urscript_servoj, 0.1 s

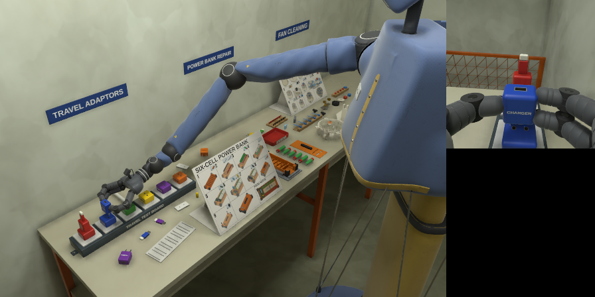R joints 76 17 -130 58 30 4 -171, 1087 61 136, 61 75 -26, 77 -63 0, 33, tips 0 -30 158, 15 26 160, -15 26 159. Torso joints 916. Base. Camera 530 1182 1134, 7 -84 -54, -100 -7 -1
servoj([1.3328, 0.3020, -2.2635, 1.0110, 0.5254, 0.0618, -2.9921])
rq_move(200)
set_thumb([0.000, -0.030, 0.158])
set_index([0.015, 0.026, 0.160])
set_middle([-0.015, 0.026, 0.159])
set_torso([0.916])
set_base([0.000, 0.000, 0.0000])

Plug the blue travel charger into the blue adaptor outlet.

servoj([1.3273, 0.2973, -2.2620, 0.9988, 0.5257, 0.0669, -2.9896])
rq_move(224)
set_thumb([0.000, -0.007, 0.146])
set_index([0.015, 0.005, 0.150])
set_middle([-0.015, 0.005, 0.150])
set_base([0.000, 0.000, -0.0005])
